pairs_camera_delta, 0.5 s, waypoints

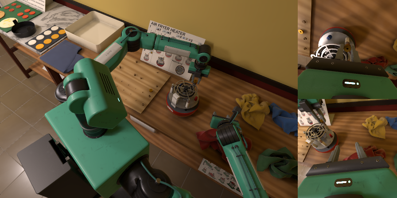R 350 82 913, 23 -29 93, 96 24 -16, 52. L 277 -107 1117, 1 58 81, 94 28 -21, 24. Base. Camera 1887, 1 -58 -81

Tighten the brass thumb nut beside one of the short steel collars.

R: position x=+0 y=+0 z=+0 rotation rx=-0.1 ry=+0.0 rz=+0.0 | L: position x=+0 y=+0 z=+0 rotation rx=-0.2 ry=+23.1 rz=+32.1 grip=-24 | base forward=+0 left=+0 turn_left=+0.0
